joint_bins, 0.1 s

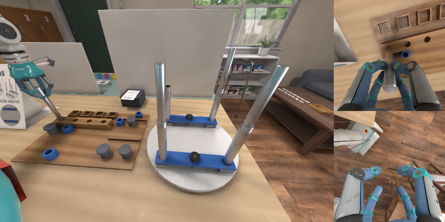R joints 60 107 -45 130 -67 90 -48, 296 -400 1186, 0 0 -100, 1 -100 0, 47, tips 0 -30 123, 29 0 123, 0 30 123, -30 0 123. L joints 38 109 -87 88 -61 44 -55, 231 696 955, 0 1 -100, 85 -52 0, 13, tips 0 12 122, 12 0 123, 0 -14 122, -15 0 122. Torso joints 562. Base. Head 32 36. Camera 150 47 1172, 69 43 -59, 53 -85 0

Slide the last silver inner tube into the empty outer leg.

128 128 128 128 128 128 128 94 128 128 128 128 128 128 128 128 128 128 128 128 132 135 134 135 125 136 134 0 128 128 128 128 128 128 128 128 128 128 128 128 128 128 128 128 128 128
